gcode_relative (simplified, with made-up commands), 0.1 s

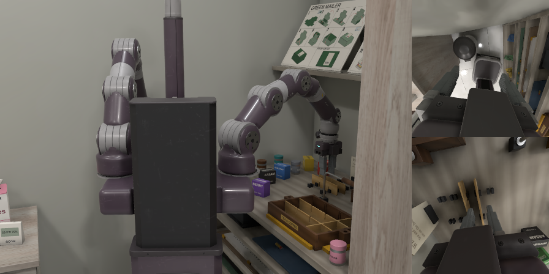R 393 -569 79, -2 1 -100, -36 93 2, 30. L 431 162 133, 0 0 -100, 0 -100 0, 94. Base. Camera -1270 -67 605, 97 -2 -22, -2 -100 -1

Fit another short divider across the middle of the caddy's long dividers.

G4 P0
